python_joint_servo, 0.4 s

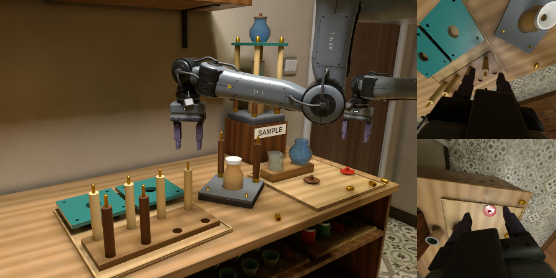R joints -21 -1 4 111 25 -91 42, 300 -300 944, 0 0 -100, -95 -31 0, 72. L joints -2 -6 36 109 -13 -104 -63, 345 430 1015, 0 0 -100, -63 -78 0, 50. Torso joints 664. Base. Camera -466 886 1292, 81 -52 -27, -54 -84 1
right.servo_j([-0.360, -0.024, 0.072, 1.945, 0.444, -1.585, 0.733])
right.gripper.move(0.072)
left.servo_j([-0.041, -0.104, 0.636, 1.909, -0.227, -1.824, -1.099])
left.gripper.move(0.050)
torso.move(0.664)
base.move(0.000, 0.000, 0.000)

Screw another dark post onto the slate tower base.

right.servo_j([-0.360, -0.023, 0.070, 1.945, 0.445, -1.585, 0.735])
left.servo_j([-0.011, -0.045, 0.904, 1.845, -0.098, -1.803, -1.046])
